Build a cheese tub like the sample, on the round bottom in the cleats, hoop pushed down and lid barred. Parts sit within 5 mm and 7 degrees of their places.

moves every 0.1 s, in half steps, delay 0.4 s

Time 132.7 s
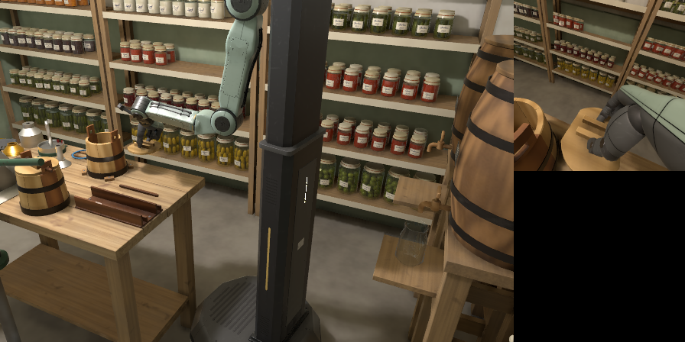C527 R382674661466593514539500592022t520527648i520582650m508555576r487552567e475626598

R424454518
R416460510
R420472497
R429486484
R449496480
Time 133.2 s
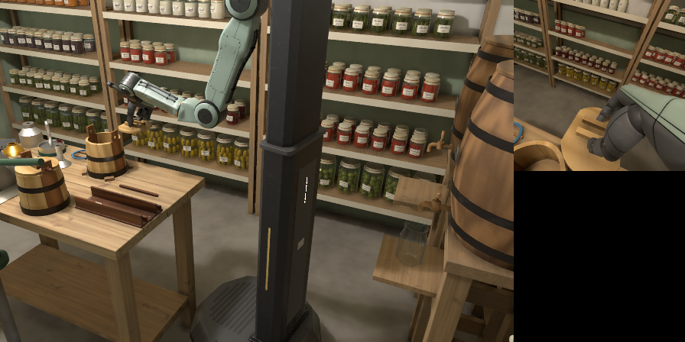C527 R369656672466593515540500592022t520528648i521582650m508555576r487552567e459621605

R470500482
R488500490
R497500497
hold
hold
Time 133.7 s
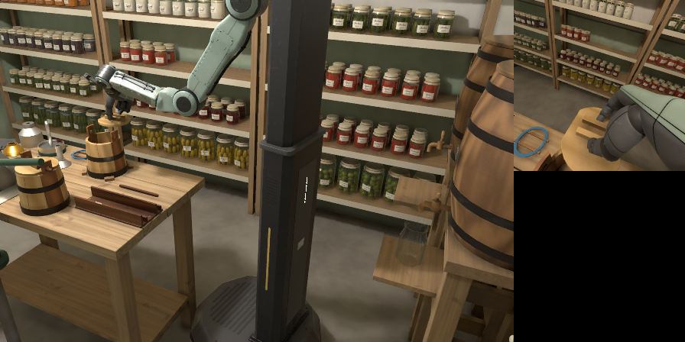C527 R349650671467593516541499591022t520528648i521582650m508555576r487552567e441612608

R498510498498500500500
R497522495496502499500t504524494i503477493
R493524487496502499500
R490518480
R488514474498500500500
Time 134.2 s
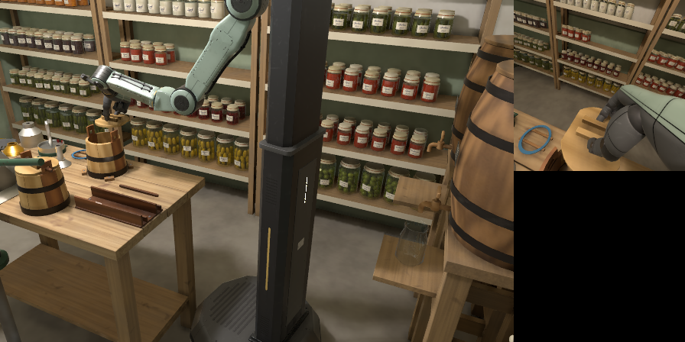C527 R347650670466593516541499591022t520528648i521582650m508555576r487552567e440611607

R487512468
R485512466
R485512466
R485514466
R487514468
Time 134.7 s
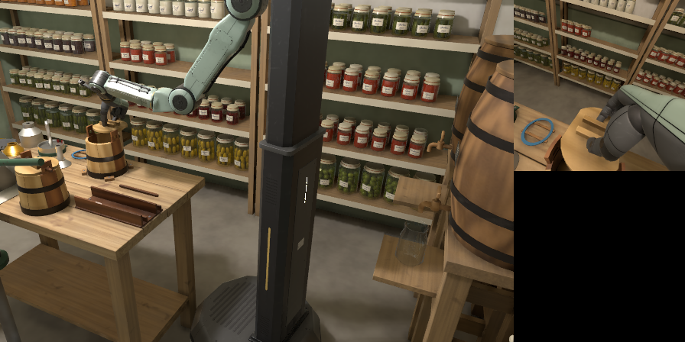C527 R345656665467593513541502591022t521528648i520582650m508555576r487552567e438610606

R491512477
R495510487
R499510496t501524494
R500510500
R500508500
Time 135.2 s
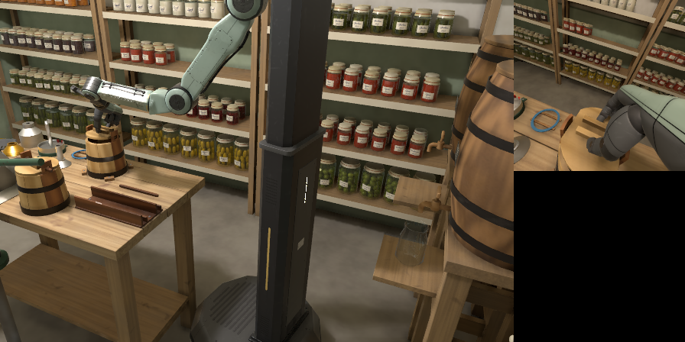C527 R341660656467593513541502591022t521528648i520582650m508555576r487552567e435609603

R500506500
hold
R502502500
hold
hold
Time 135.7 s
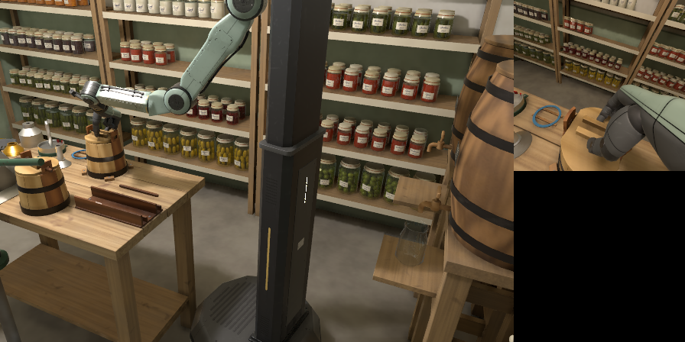C527 R340663654467593513541502591022t520528648i520582650m508555576r487552567e435609602

Rt501519496i502483496
R500500500t501506499i501494499
Rt500499500i500501500
hold
Ri500501500
Rt500499500
Rt500497500i500503500
R500494500t500494500i499507500m500499504r500498503
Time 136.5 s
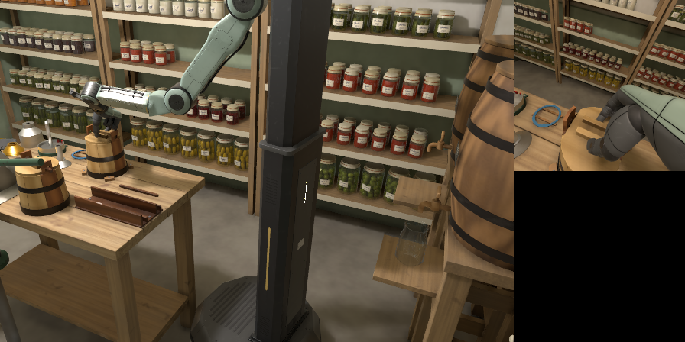C527 R340663654467593513541502591024t520525649i520584650m508555576r487552567e435609602

R500486500t500496500i499509500m500498508r500497507
R504474499i500505500m500498509r500497508
R511458496i500501500m500499508r500499507
R515456493m500500505r500500505
R517464492m500500503
R511478496m500500502r500500502
R504490499
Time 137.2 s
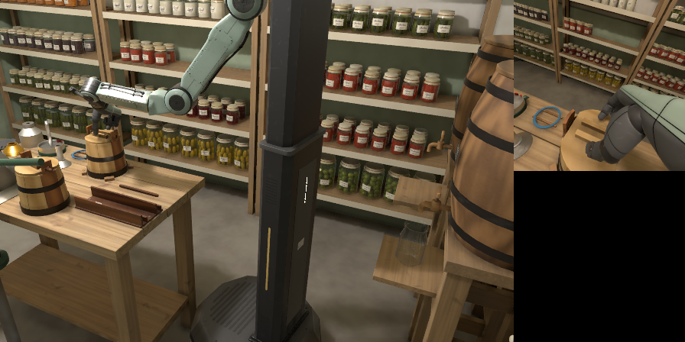C527 R341659654467593513541502591033t520520649i520592650m508552585r487549575e435609602

hold
hold
hold
Rt500496501i500506501
Rt500486502i500514502
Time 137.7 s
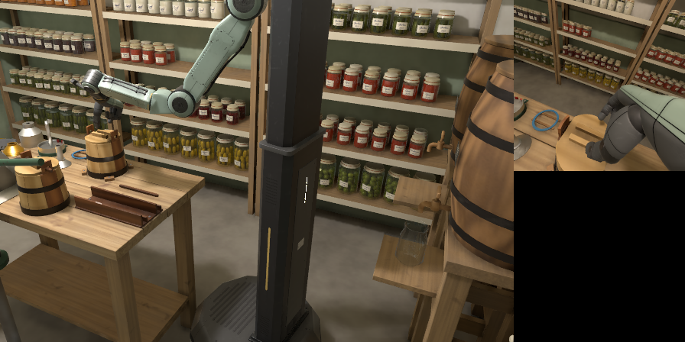C527 R344652653467593513541502591033t520520649i520592650m508552589r487549579e438611602

Rt500478501i500525500
Rt500476499i500523499
Rt500481497i500518497
hold
hold
hold
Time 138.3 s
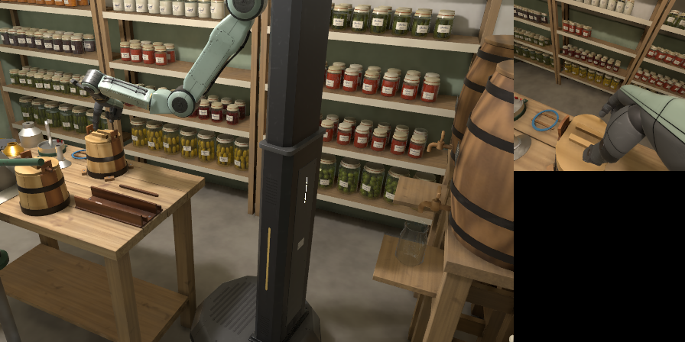C527 R344652653467593513541502591054t519506650i519607652m508552589r487549579e438611602

Rt500499500
R502500498t500506501i500493502
R512504489t500510501i500490502
R526508476t500513501i500488501
R545516460502502502500i500489500
R560524446502504502500t500507500i500490499
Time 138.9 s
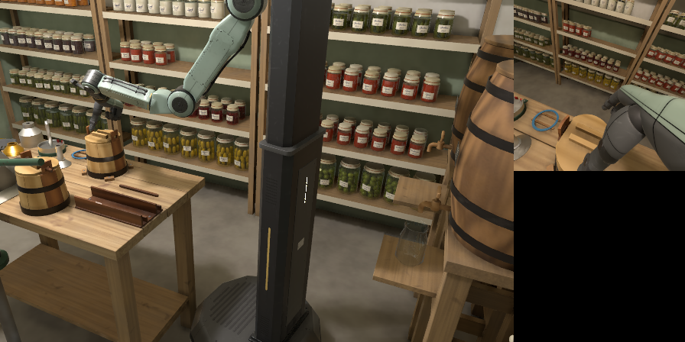C527 R344652653467593513541502591082t519487647i519625648m508552589r487549579e438611602

R567536439502504502500i500490498
R565546439t500502498i500490493
R563558440500502500500t500505500i501490488
R559564442500502502500t500508500i502491484
R557566443500502502500t500509496i502491488
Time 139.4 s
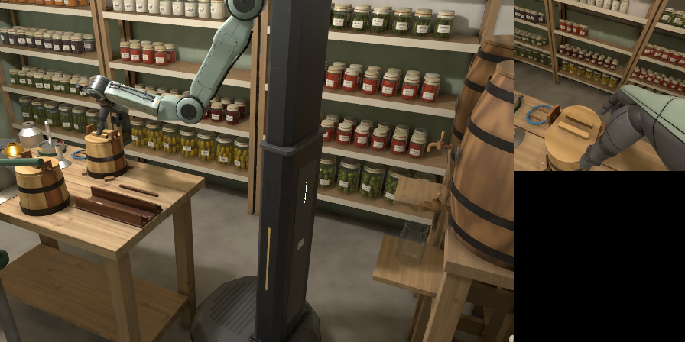C527 R353656645466593514543502590058t519503651i519608650m508552589r487549579e447616597

R557566443500504500500t501510488i502491494
R554566446t502511482i502490498
R552566448502502500500t502510484i501494499
R550566448t501509491i500495500
R548564449500502500500t500509497i500497500
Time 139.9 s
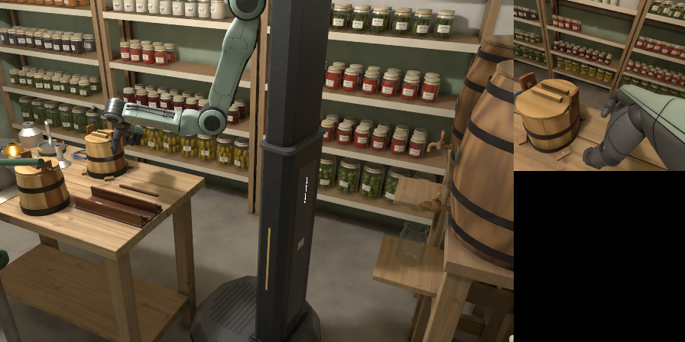C527 R370671628464592516545501589041t520511648i522590632m508552589r487549579e466624592

R547562451500504500500t500508499
R542556456t500504500
R532542467500502500500t500502500
R518526478t500502500
R508512490t500499500i500498500
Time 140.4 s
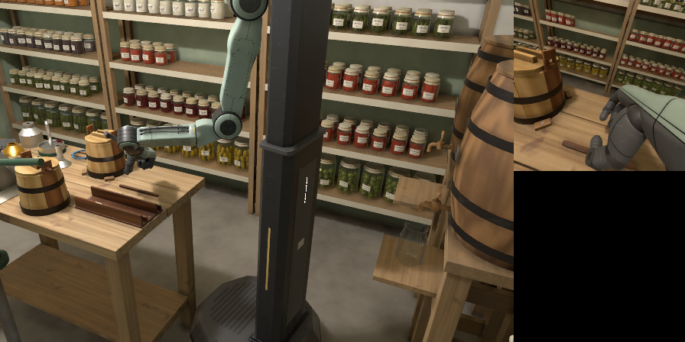C527 R384689613465592519547500588019t522527629i523579631m508552589r487549579e477626589

Rt501503499i501495499m500500498r500500499
Rt501500500i500499500m500501500r500500501
R500500500t500503499i500499499m500501500r500500499
R500504500t500501500i500503500m500500502r500500501
R502514500m500500501
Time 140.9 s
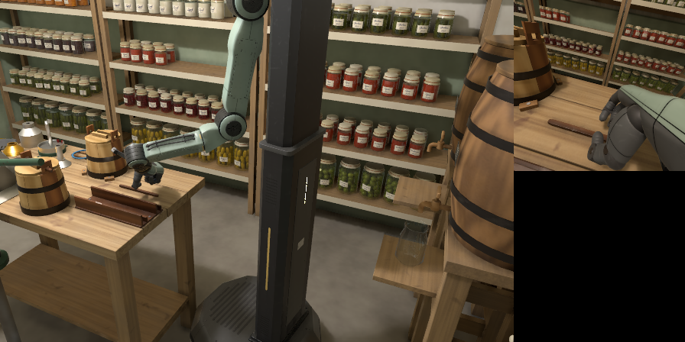C527 R392699605465591521549499587013t522533629i523578631m508552589r487549579e480626588

R504524501498502500500
R504532501498504500500
R502536500
R500532500
R500526500
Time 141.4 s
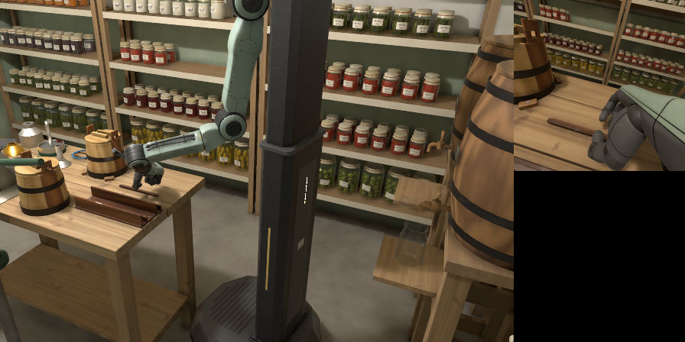C527 R392701605465591520549499587011t522535628i524578630m508552590r487549580e480626588

R502518500
R500510500
hold
Rt500499501
hold
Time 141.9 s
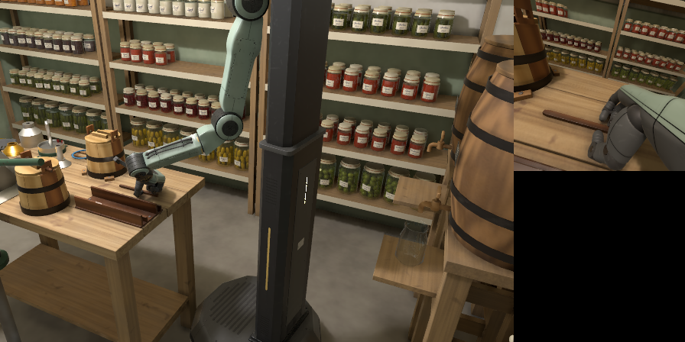C527 R392709606465591520550500586011t522535628i524578630m508553590r487549580e477626588

Rt500503501i500497501
Rt500504501i500496501
Ri500495500
Ri500495500
Rt499502500i500495500
Ri500495500
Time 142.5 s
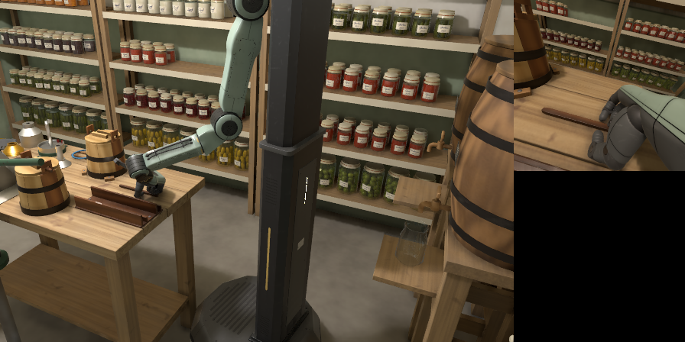C527 R392710605465592520550500587011t522535628i524578630m508553590r487549580e476626587

Rt499502500i500495500
Rt500503500i501495500
Rt499499500i500499499
Rt500503498i501496497m500500498r500500498
Rt500507496i501493495m500499496r500500496
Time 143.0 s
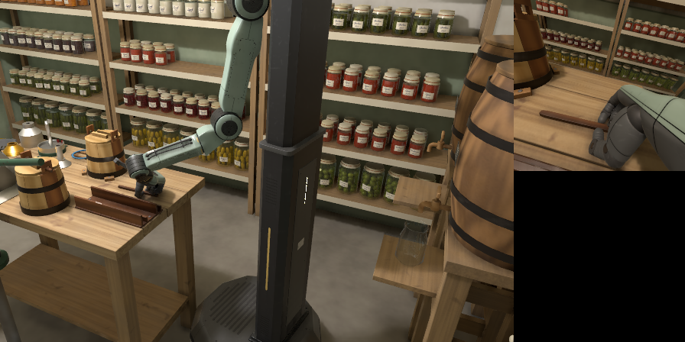C527 R392710605465592520550500587003t523540629i524570631m508553590r487549580e476626587

Rt501510496i502491495
Rm500500496r500500497
Rt501510496i502490495m500500496r500500497
Rm500500496r500500497
Rt500510496m500500496r500500497
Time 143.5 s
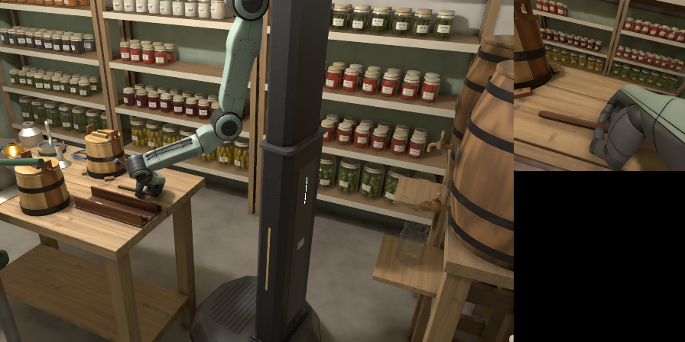C527 R392711606465592520550500587000t523541627i525568630m508552587r487549577e476626587

Rm500500496r500501497
R500500500
R500496500m500500497r500501497
R500488502t500508497i501491496m500501497r500501497
R500478502t500505498i501494497
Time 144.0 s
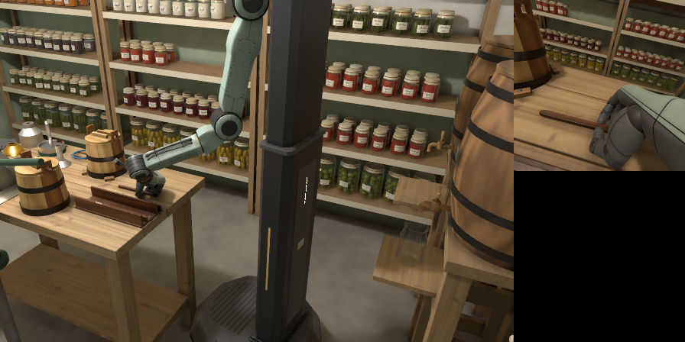C527 R392710605465592520550500587000t523541628i525568630m508552581r487549572e476626587

R502464510t500504499i501495498m500502498r500501498
R501448522500500502500r500501499
R500436539498502502500
R499428553498502502500t500505498i501494497
R498424560501500504500t500506497i501493496
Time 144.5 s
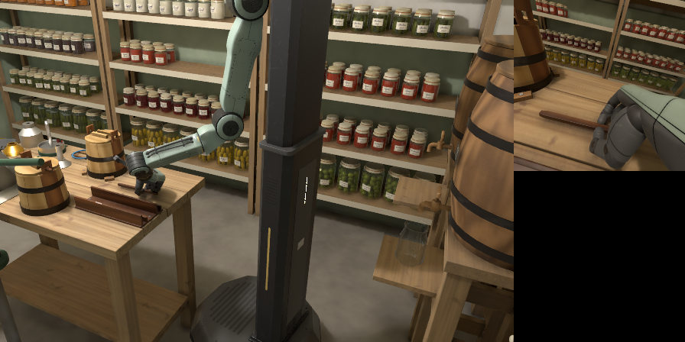C527 R392707606465592520550500587000t523541628i525568631m508553576r487551568e477626588

R500422559503502503500t501508497i502492496
R500422557503502505500t501509496i502491495
R498426558503502505500t501510496i502490495
R492438551505504503500t501510495i501490494
R484452540505504503500t501511495i502489494
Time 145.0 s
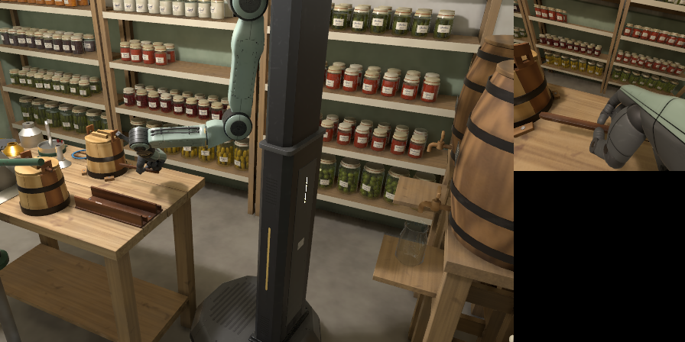C527 R392688619463591519551503586001t523541628i524568631m508554575r487551567e485627591

R479472527
R483490516t501508497i502492496
R489498506t500505498i500494497
R494500501
hold
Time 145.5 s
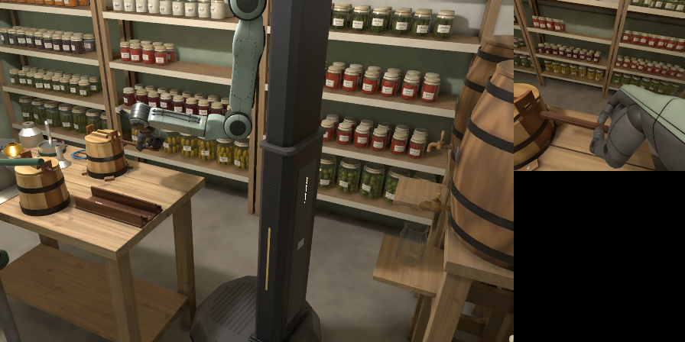C527 R390671632460589522552503585000t523542628i525567631m508554575r487552567e486627592

Rt501505498
hold
R498498502
R493494508
R490492508
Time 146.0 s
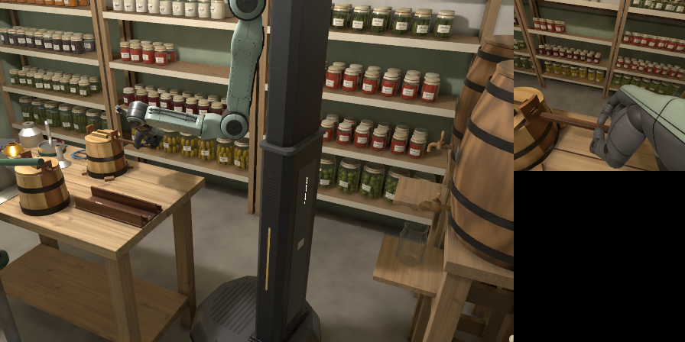C527 R388670633460589522553502585001t522541628i524567631m508554575r487552567e483627592

R488494509
R486496509
R485498507
R489498504
R493498504
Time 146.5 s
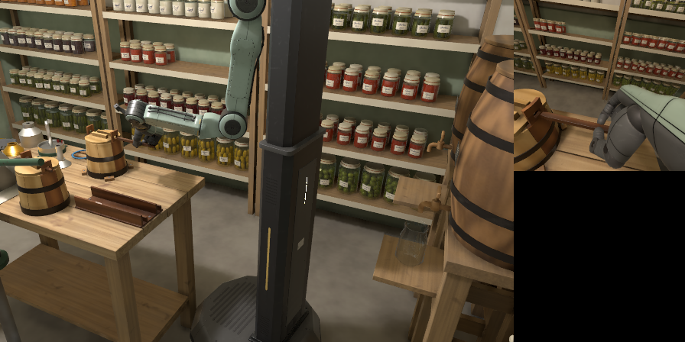C527 R386669635460589522553502585001t523541629i524567631m508554575r487552567e482627592

R497496503
R500494500
R500494500
hold
hold
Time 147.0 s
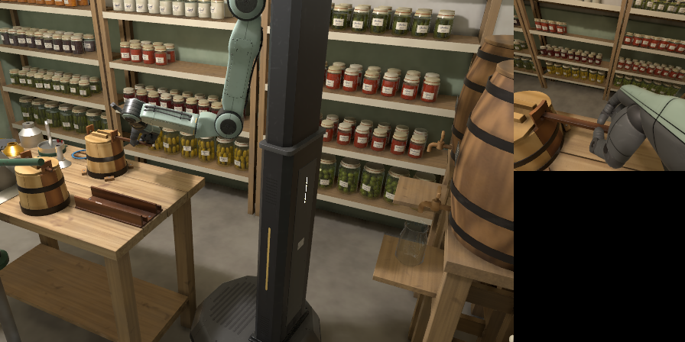C527 R383669636460589522553502585001t523541629i524567631m508554575r487552567e479626593

Rt501507497i502493496
R493498504t501508497i502492496
R487498505
R485498505
R485500507
hold
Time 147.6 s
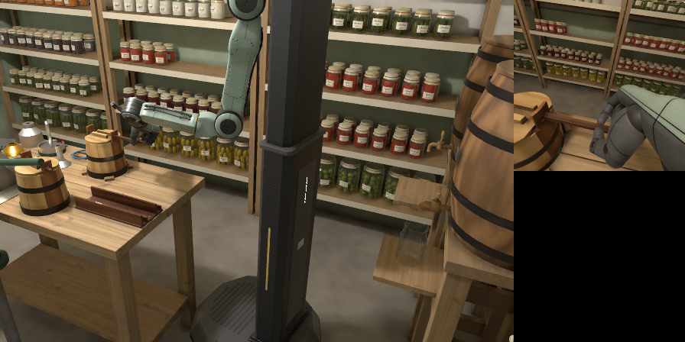C527 R383668636460589522553502585001t523541629i525567631m508554575r487552567e479626593

R498498500
hold
hold
R493500504
R485502507496500501500
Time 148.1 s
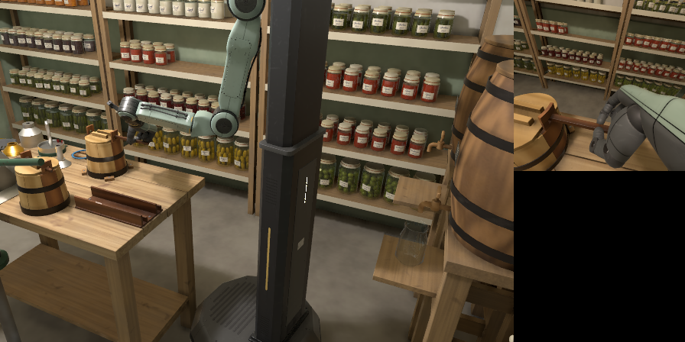C527 R380668638460589522553502585000t523541629i525567631m508554575r487552567e475626593

R480502510494498501500
R474502512494498501500
R466502513t501505498i500494497
R463500516
R461500517
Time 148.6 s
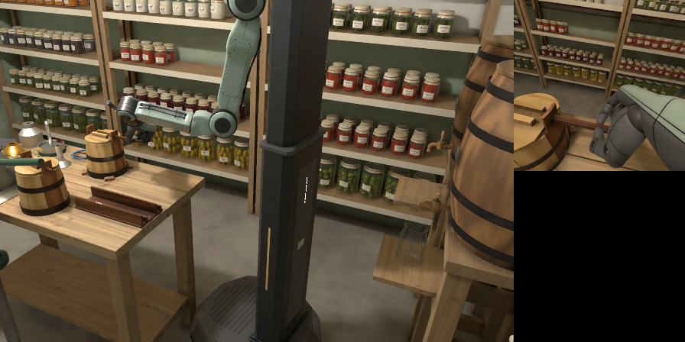C527 R378668638460589521553503585000t523541629i525567631m508554575r487552567e473625593

R461500517
R459500517500500500500
R461500519
R468500515
R476500511
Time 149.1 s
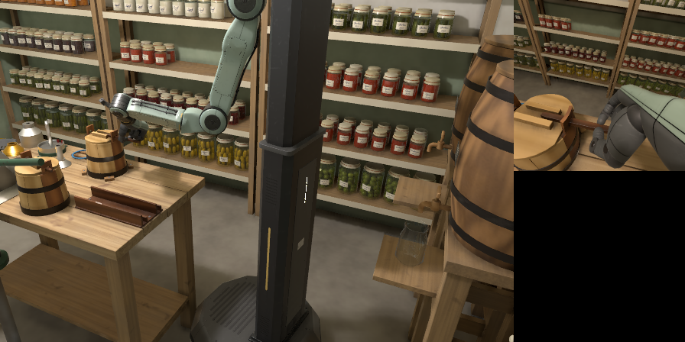C527 R369668642460590519552506585001t523541629i524567631m508554575r487552567e465623595

R485500505500500500500
hold
hold
hold
Rt500503499i500497499
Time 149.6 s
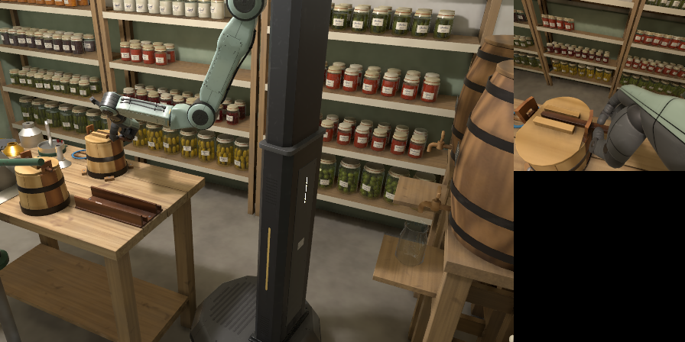C527 R359668647460590519552506585001t523541629i524567631m508554575r487552567e455620597

Rt499500500i500499500
Rt500499500i500501500
hold
Rt501499499i500501499
Ri500501500
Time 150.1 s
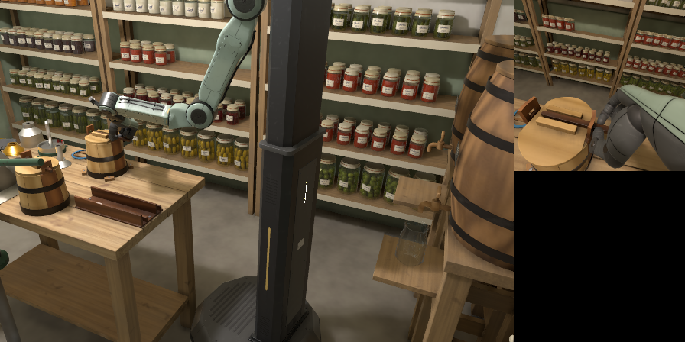C527 R358668647460590518552506585001t523541629i524568632m508554575r487552567e454619597

Rt500495500i499506499m500500501r500500501
Ri499507499m500499506r500498506
Rt499498500i499505499m500497509r500497508
Rt499501500m500498509r500497508
R510500498500498498500t499502500m500500507r500499506
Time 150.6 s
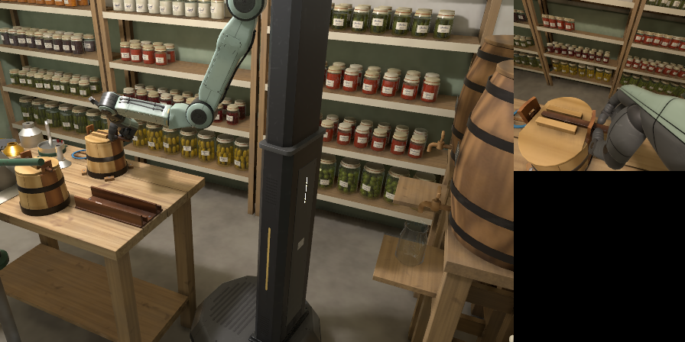C527 R358668647460590518552506585004t523539628i524570631m508554575r487552567e454619597

R527502490499494494500m500501505r500500504
R545504482500490492500t500501500
R562506474502486489500m500500502
R568506473499484488500t500502500i500497500r500500501
R561506477500486490500t500504500i501495500
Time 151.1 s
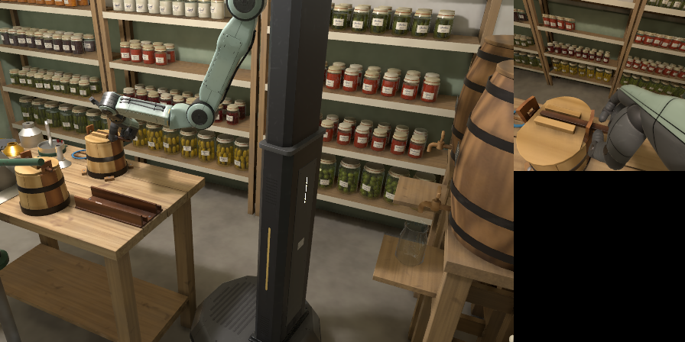C527 R360668646461590518551505586008t522537629i524576630m508552587r487548578e455620597

R538504486500490492500
Rt500503500i501495500
R498502500t500502500i500495500
R494502501t500502500i500495500
R495500503t500503500i500495500
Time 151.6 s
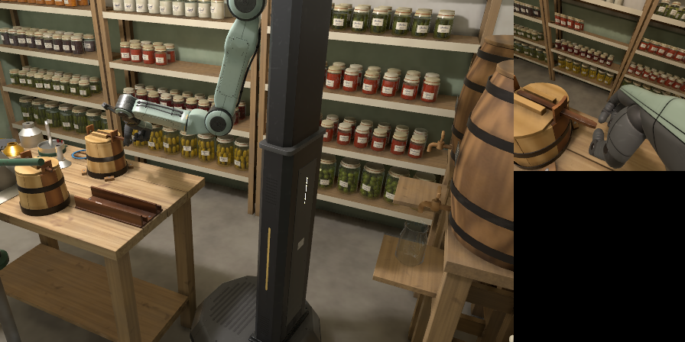C527 R376670640468594514540500592003t522540629i524572630m508552589r487548580e470625594

R493498504t500504500i501495500
R489500504t500504500
R483500508t500505500i500498500
R479500509t500505500
R477500509t500501499i500498499
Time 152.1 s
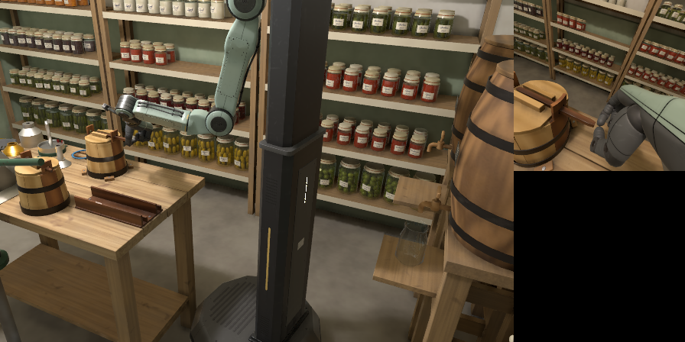C527 R376670640469594513539500592000t522543629i525565631m508552589r487548580e471625594

R481500508t501503497i501495497m500500498r500500498
R487500507t501506496i501493496m500500496r500500496
R491498504
Ri501494497m500500496r500500496
Rm500500496r500500497
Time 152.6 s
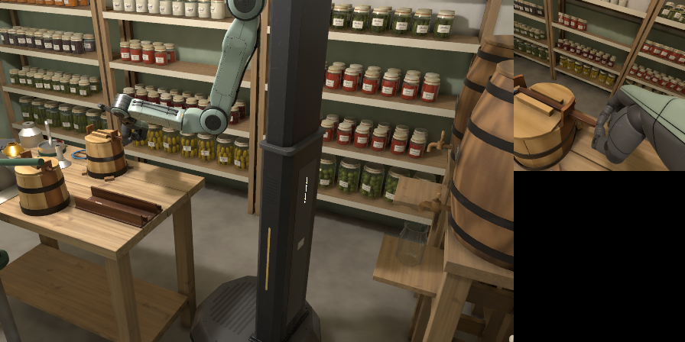C527 R371670642469594513539500592000t522547629i525563631m508552589r487548580e466624595

Rm500500496r500500497
Rm500500496r500501497
R498500502m500500496r500501497
R493500504m500500496r500501497
R485500507m500500497r500501497
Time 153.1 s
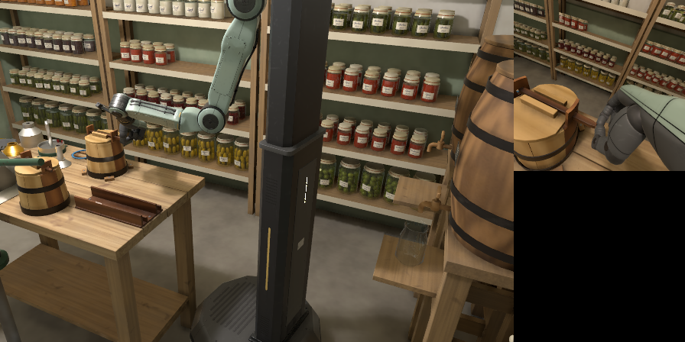C527 R369670643469594513539500592000t522548628i525561630m508553583r487548574e464623595

R481500508m500501498
R481500508t501505498i501496498m500501497r500501497
R483500508t500501499i500500499m500501499r500501499
R487498505m500500502r500500502
R492498502m500499505r500499504
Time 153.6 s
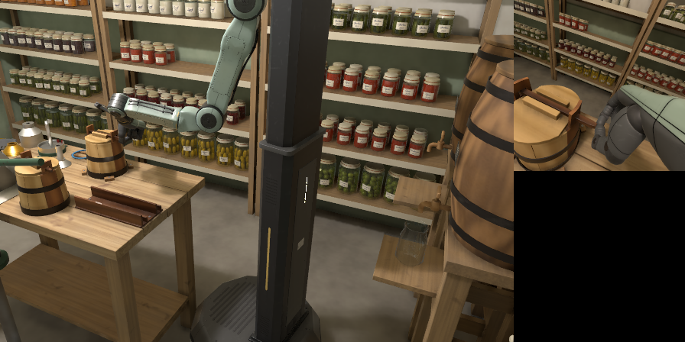C527 R367670644469594513539500592000t522548628i525561630m508553577r487550569e463623596

Rt500501499m500499505r500499504
R500500500
Rm500500502
Rr500500501
hold
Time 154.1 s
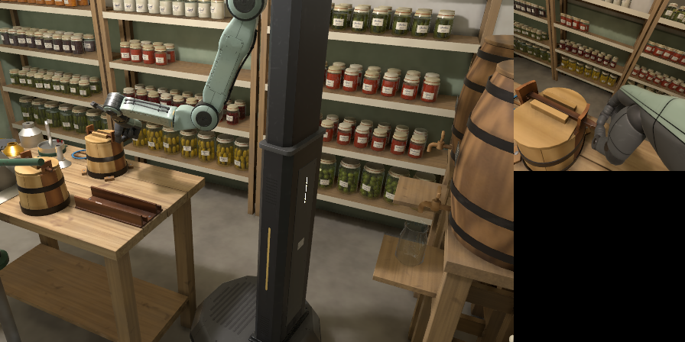C527 R364670645469594513539500592000t522547628i525563630m508553579r487550570e458621597

R502500500
R508498498
R515492495
R522484489
R526472488t500499500i500501500m500500501r500500501
R530460487t500490503i498512502m500500503r500499503
R528450488t500479503i497524502m500498505r500499506
